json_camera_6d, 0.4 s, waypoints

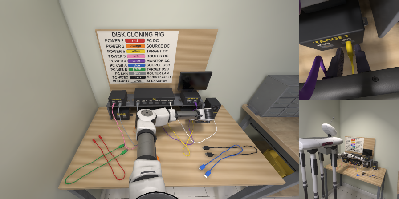R 318 138 843, -2 24 97, 100 -2 3, 23. Base. Camera 672, 0 -79 -61
{"arm": {"position": [0.318, 0.138, 0.843], "rotation": [-0.026, -0.971, 0.236, 0.999, -0.021, 0.025], "gripper": 0.023}, "base": [0.000, 0.000, 0.000]}

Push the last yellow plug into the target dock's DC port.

{"arm": {"position": [0.321, 0.140, 0.742], "rotation": [-0.014, -0.972, 0.236, 1.000, -0.009, 0.023], "gripper": 0.023}, "base": [0.000, 0.000, 0.000]}
